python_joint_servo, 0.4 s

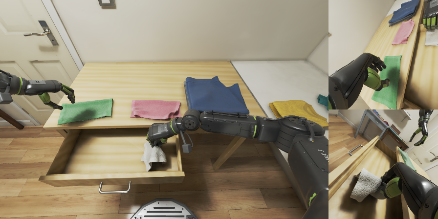R joints 64 31 -92 102 88 -33 -31, 381 47 784, 0 22 -98, 0 98 22, 4, tips 16 30 124, 22 49 125, 3 49 127, -13 47 122, -28 49 109. L joints -41 113 18 85 -25 42 111, 493 416 933, 7 -10 -99, -71 69 -12, 34, tips 15 -22 124, 22 -71 126, 4 -71 125, -12 -72 122, -28 -74 109. Torso joints 380. Base. Head 0 49. Camera 101 2 1346, 66 0 -75, 0 -100 0
right.servo_j([1.118, 0.548, -1.609, 1.774, 1.543, -0.580, -0.547])
right.gripper.move(0.004)
right.move_thumb(0.016, 0.030, 0.124)
right.move_index(0.022, 0.049, 0.125)
right.move_middle(0.003, 0.049, 0.127)
right.move_ring(-0.013, 0.047, 0.122)
right.move_little(-0.028, 0.049, 0.109)
left.servo_j([-0.722, 1.964, 0.322, 1.486, -0.431, 0.729, 1.937])
left.gripper.move(0.034)
left.move_thumb(0.015, -0.022, 0.124)
left.move_index(0.022, -0.071, 0.126)
left.move_middle(0.004, -0.071, 0.125)
left.move_ring(-0.012, -0.072, 0.122)
left.move_little(-0.028, -0.074, 0.109)
torso.move(0.380)
base.move(0.000, 0.000, 0.000)
head.move(0.001, 0.852)

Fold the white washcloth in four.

right.servo_j([1.287, 0.502, -1.580, 1.856, 1.508, -0.743, -0.310])
right.gripper.move(0.000)
right.move_thumb(0.020, 0.066, 0.108)
right.move_index(0.018, 0.028, 0.114)
right.move_middle(0.005, 0.037, 0.119)
right.move_ring(-0.013, 0.048, 0.122)
left.servo_j([-0.719, 1.964, 0.321, 1.487, -0.432, 0.729, 1.938])
left.move_index(0.022, -0.072, 0.126)
left.move_middle(0.003, -0.071, 0.125)
left.move_ring(-0.013, -0.071, 0.121)
head.move(0.000, 0.852)
